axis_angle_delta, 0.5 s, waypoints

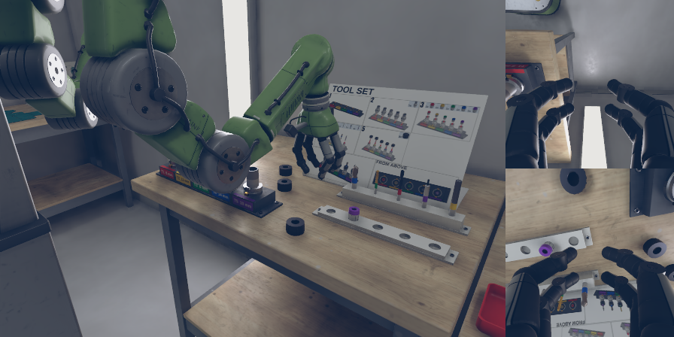R 482 -217 121, 14 -1 -99, 16 99 1, 30, tips 19 -23 147, 18 23 147, -18 23 147, -18 -23 147. L 360 456 160, 14 0 -99, 0 100 0, 42, tips 18 29 146, 18 -29 146, -18 -29 147, -18 29 147. Base. Camera -162 -595 425, 68 63 -38, 66 -75 -4

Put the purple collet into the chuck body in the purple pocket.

right position: 2.1 -9.6 -3.0; rotation: -0.02 -0.01 -1.00 11.9; gripper: 3.0; thumb: 0.0 0.0 0.0; index: 0.0 0.0 0.0; middle: 0.0 -0.1 -0.1; ring: 0.0 0.0 -0.1
left position: 0.0 0.0 0.0; rotation: 0.95 0.31 0.08 0.1; gripper: 4.2; thumb: 0.0 0.0 0.0; index: 0.0 0.0 0.0; middle: 0.0 0.0 0.0; ring: 0.0 0.0 0.0
base: 0.0 0.0 0.0
